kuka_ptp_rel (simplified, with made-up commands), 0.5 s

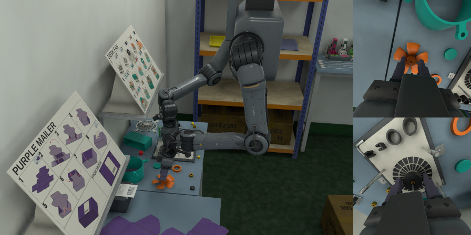R joints 23 6 -48 71 -72 -69 -48, 374 -14 40, 0 0 -100, 30 95 0, 57. L joints -18 8 -7 103 -7 -73 24, 362 234 44, 21 2 -98, 12 -99 0, 35. Torso joints 601. Base. Camera 101 1527 1134, 13 -85 -51, -99 -15 0

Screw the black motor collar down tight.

R: PTP_REL {A1 0.02, A2 0.02, A3 -0.04, A4 0.01, A5 -0.04, A6 0.02, A7 -0.07}
R: GRIP(49.6)
